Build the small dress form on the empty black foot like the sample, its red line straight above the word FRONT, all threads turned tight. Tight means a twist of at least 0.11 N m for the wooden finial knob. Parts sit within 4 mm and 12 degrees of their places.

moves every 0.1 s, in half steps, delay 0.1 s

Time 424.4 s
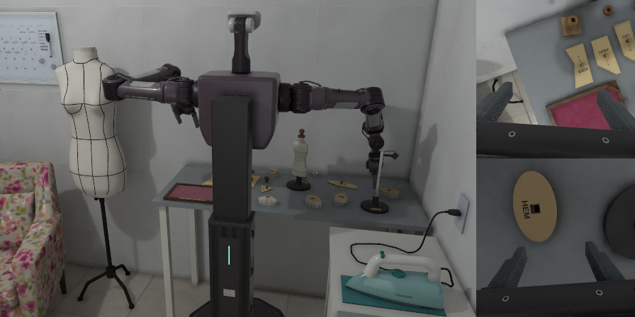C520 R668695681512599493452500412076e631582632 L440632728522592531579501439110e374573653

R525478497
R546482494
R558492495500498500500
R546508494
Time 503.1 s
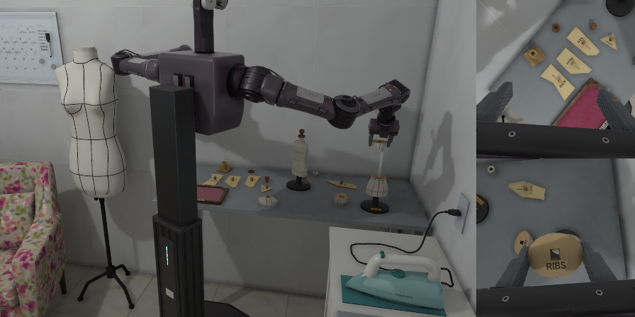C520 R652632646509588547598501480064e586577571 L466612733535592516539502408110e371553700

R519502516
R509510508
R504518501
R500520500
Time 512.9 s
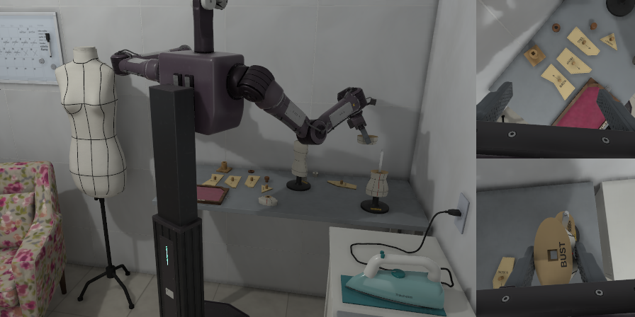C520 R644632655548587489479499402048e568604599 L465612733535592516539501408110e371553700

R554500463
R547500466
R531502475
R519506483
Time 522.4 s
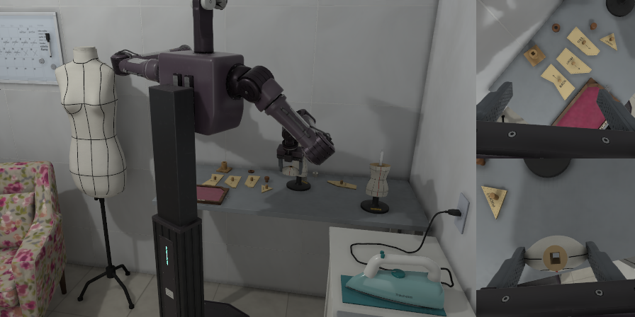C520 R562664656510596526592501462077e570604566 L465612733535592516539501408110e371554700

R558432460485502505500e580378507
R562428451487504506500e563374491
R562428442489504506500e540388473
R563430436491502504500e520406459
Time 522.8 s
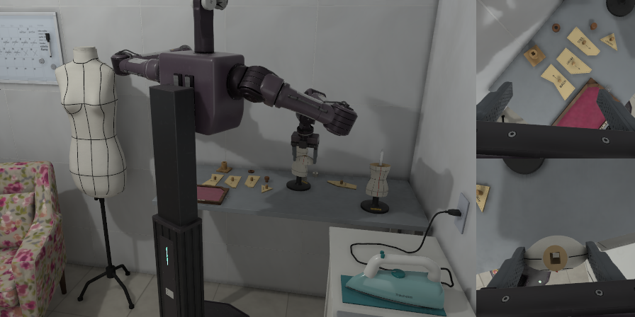C520 R576648646507598516591500460077e584578563 L466613733535592516539501408110e371553700

R561434434495502503500e504426448
R560438432500504500500e490446435
R558444427505504497500e476458420
R559448424509502496500e464458410
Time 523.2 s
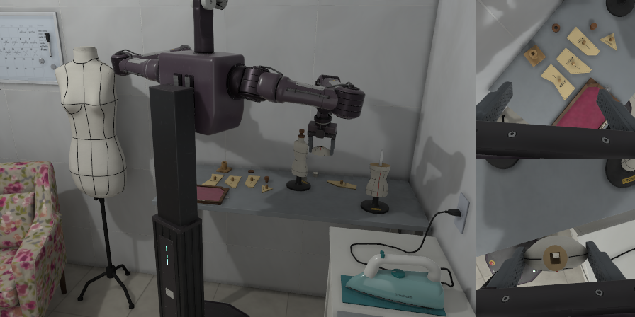C520 R589634631507598516590500457077e582564547 L466612733535592516539501408110e371553700

R558454419511502496500
R556458417513502494500
R556460417516502493500
R556462417516502493500
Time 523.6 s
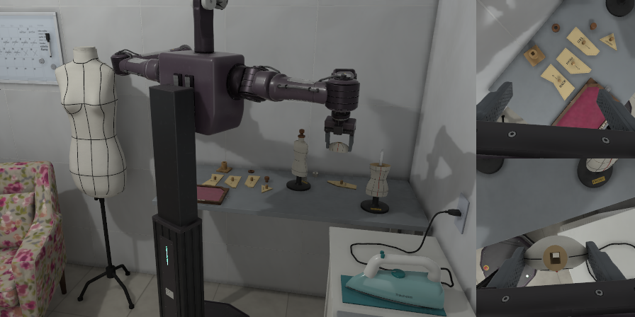C520 R602625613511596526590501456077e568554526 L466612732535592516539501408110e371553700

R557466415511502494500
R559468415505502495500e454482463
R558470419
R556470427500500500500
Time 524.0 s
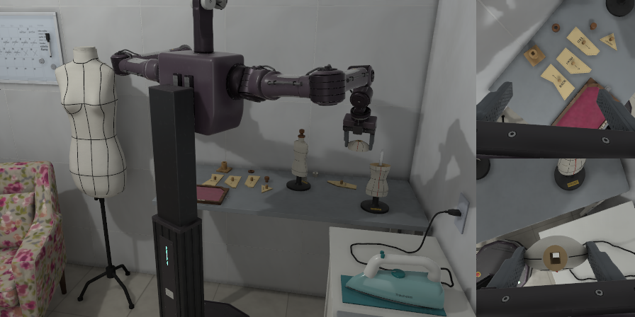C520 R614618596515594531589500455077e558549518 L465612732535592516539501408110e371553700

R548474442
R534482462
R518488479
R505494493
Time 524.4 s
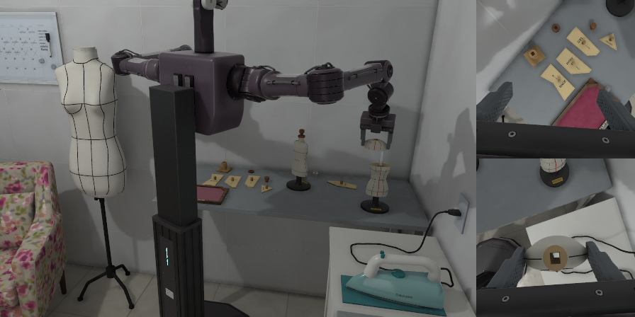C520 R624614585514594531589501455077e556547517 L466612732535592516539501408110e372553700

hold
hold
hold
hold
hold
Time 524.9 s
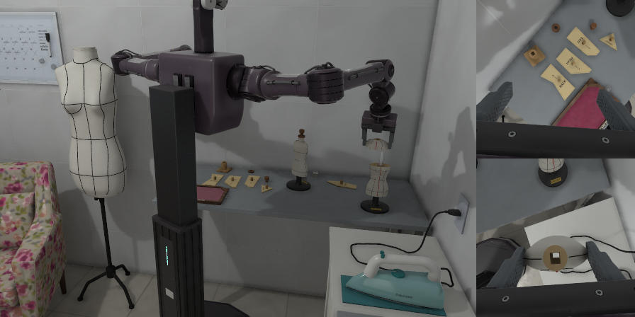C520 R624614585515594531589501455077e557547517 L466612732535592516539501408110e371553700

R496498501
hold
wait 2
B504498506
B513495520
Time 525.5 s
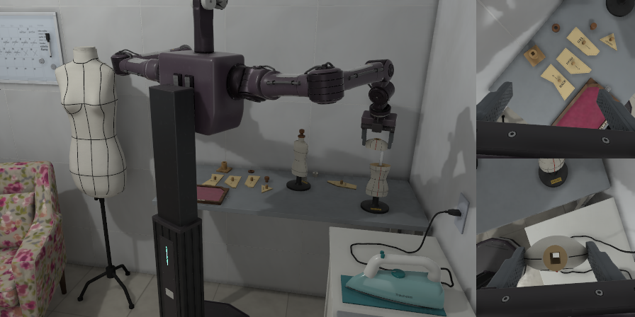C520 R624613586515594531590501456077e558547518 L465612732535592516539502408110e371553700

R500500500 B524491538
B533488551
B538486557
B538486556
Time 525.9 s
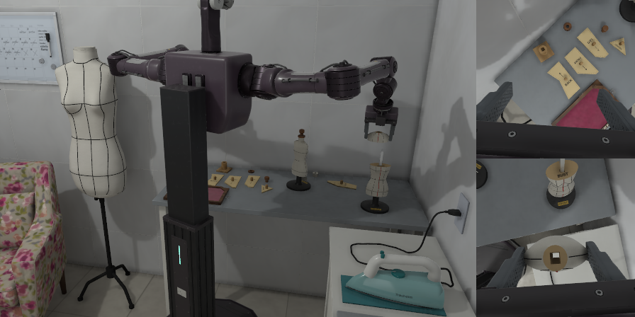C520 R637613617510594533595501469077e581548540 L459612739532592521552502415110e371554694

B532488548
B521492533
B508497514
hold
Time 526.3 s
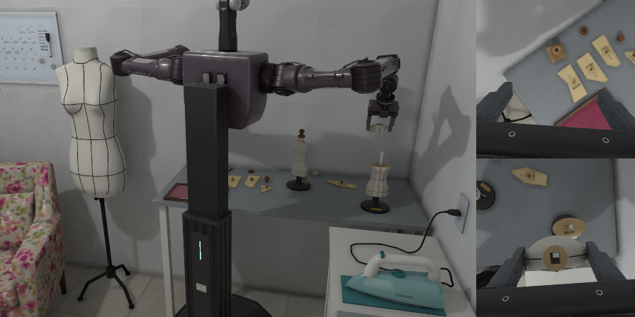C520 R645614643506594533598501480077e596547557 L455613745529593524561501421110e370553687

hold
hold
hold
hold
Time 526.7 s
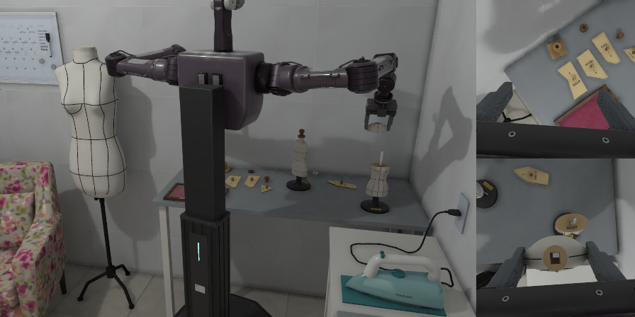C520 R643613639507594534598500479077e596547557 L453612742530592525561502421110e371554689

hold
hold
hold
hold
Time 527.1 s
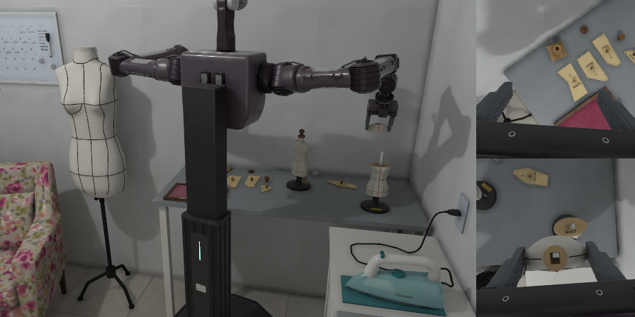C520 R644614641506594533598501479077e596547557 L454612743529592524561501420110e371553688

R496498497 L496500497
R500508502e505510505 L500510502e503510507
R499524504e503526505 L502524502e503526505
R500538502e502540502 L500538500e502538502
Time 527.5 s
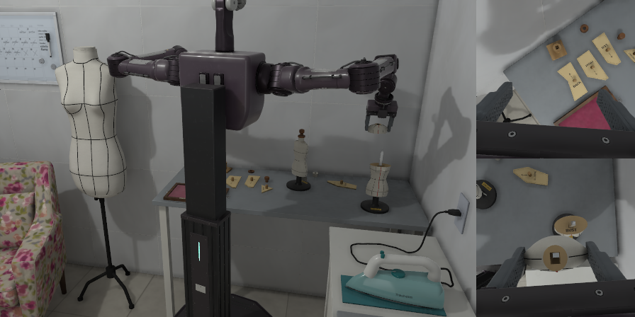C520 R644615640507594533598501479077e596548557 L454614743530592524561501421110e371554689

R498546498e500544500 L496548497e500544500
R497548495e500542500 L496550497e500544500
R497546495e502542502 L496546497e502544502
R496540497e504544503 L496540497e501544504
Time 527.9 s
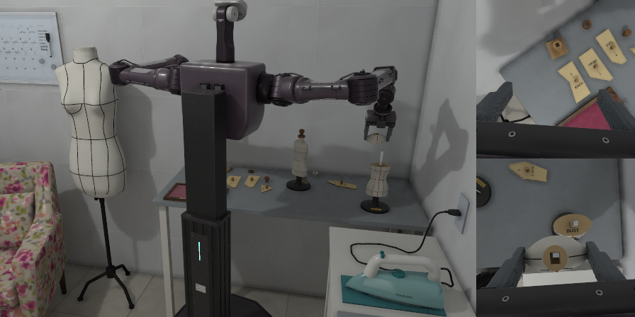C520 R644627640507594533598501479077e596559557 L454626743529592524561502420110e371566689

R498532500e504540503 L498534500e501538504
R498520500e504532503 L500520500e504532503
Re502520502 L498506498
hold
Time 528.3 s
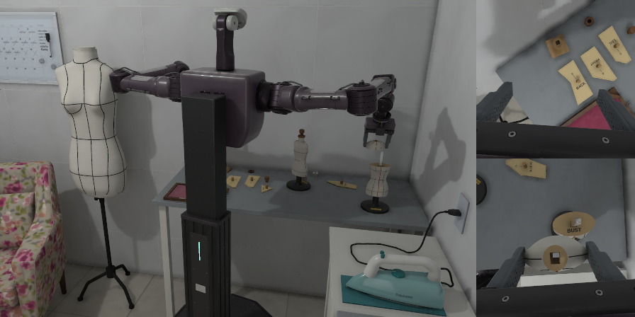C520 R644632640507594533598501479077e596566557 L454631743529592524561501421110e371573689

R496496497
hold
hold
R511500508
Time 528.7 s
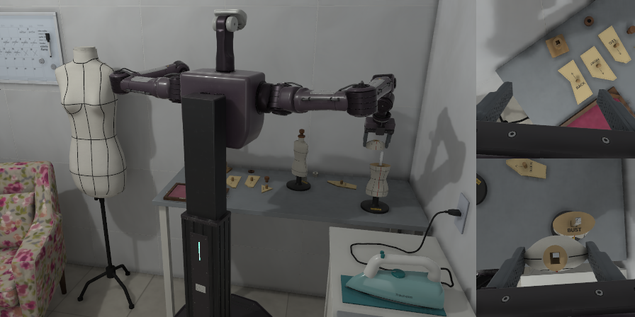C520 R644632640507594533598501479077e596566557 L454631743530592524561501421110e371572689

R525500519
R536502527
R539502532
R532502526
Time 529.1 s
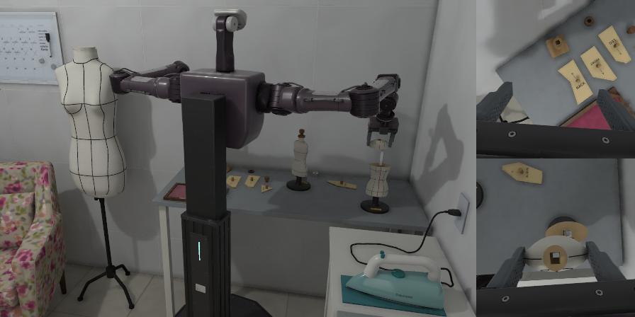C520 R651633646506594533598501479077e602569565 L454631743529592524561501421110e371573689

R521504516
R511510508
R504516503
R500522500
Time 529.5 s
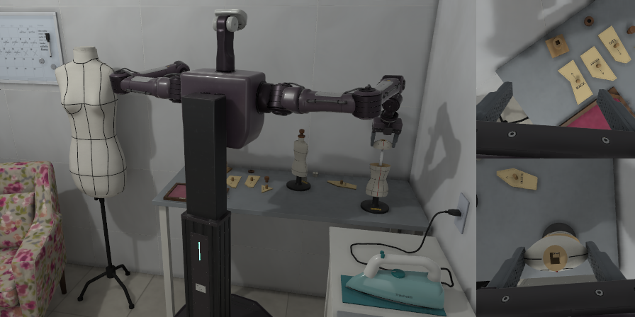C520 R655635649506594533598501479077e604571568 L454631743529592524561501421110e371572689

R500522500
R498518500
R498512500
R496508497
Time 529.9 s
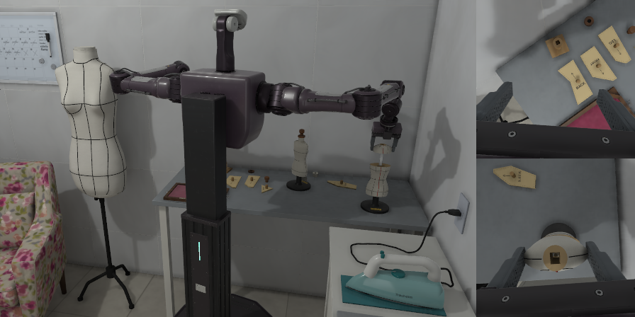C520 R655640649506594533598501479077e604571568 L454631743529592524561501421110e371572689

R496508497
R496512497500500500496
R498518498500500502496
R498526500500500500496
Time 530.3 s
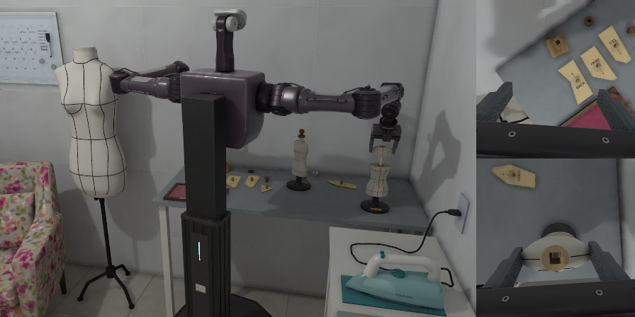C520 R655642649506594534598501479084e604571568 L454631743530592524561501421110e371573689

R498538500500500500496
R496542497500500500496
R496542497
R498532498500500498496
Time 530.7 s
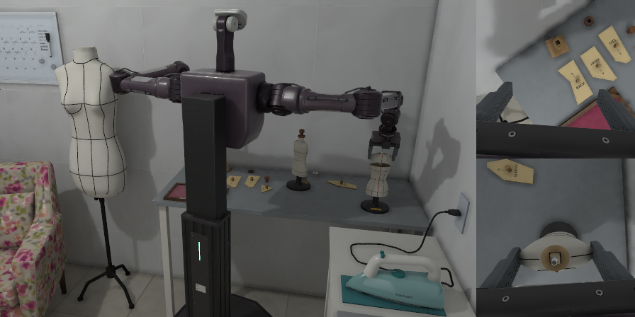C520 R655652649506594533598501479089e605572569 L454631743529592524561501421110e371572689

R498520500500500498516
R498508500500500500500
R498502500
hold
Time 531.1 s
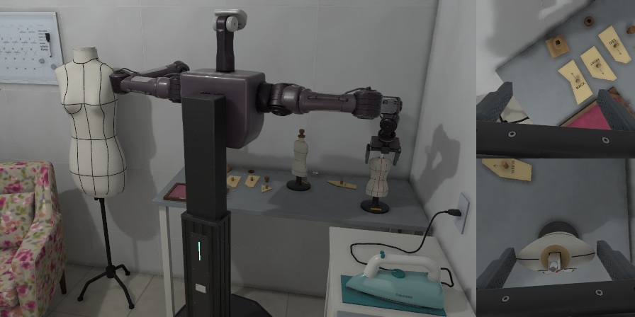C520 R655655649506594533598501479105e605572569 L454631743529592524561501421110e371572689

R496498497
hold
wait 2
R496484489
R495470481
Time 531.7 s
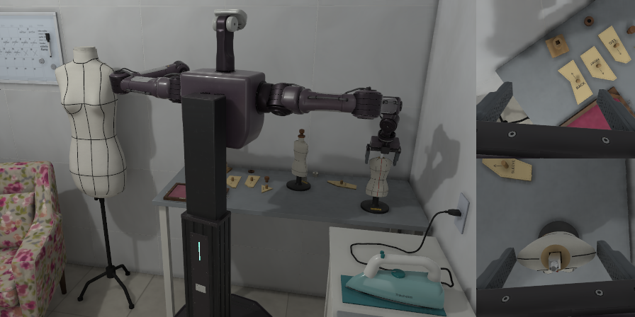C520 R655654649506594533598501479105e604571569 L454631743529592524561501421110e371572689

R493456472
R491446470
R493434470
R496428477500500500460
